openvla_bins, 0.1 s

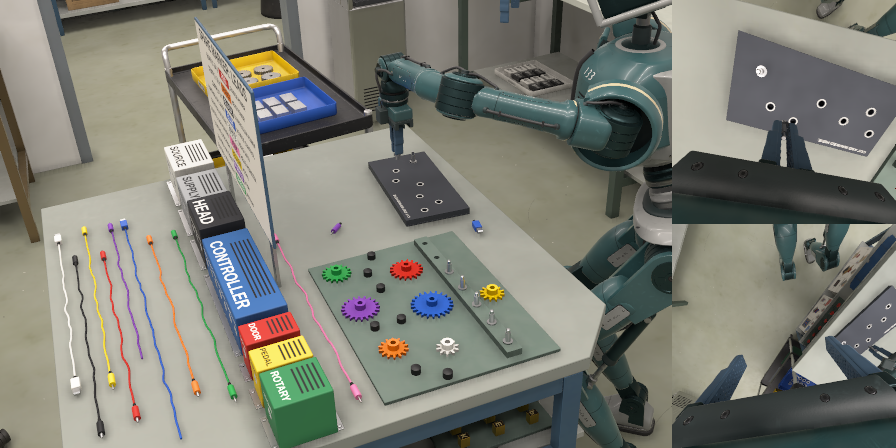R 433 -532 2019, 8 85 52, -38 51 -77, 110. L 150 -187 1990, 9 85 52, 31 47 -83, 9. Base. Camera 986, -8 -85 -52

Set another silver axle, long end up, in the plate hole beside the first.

128 128 128 128 128 128 255 127 131 135 128 128 128 0 128 128 128
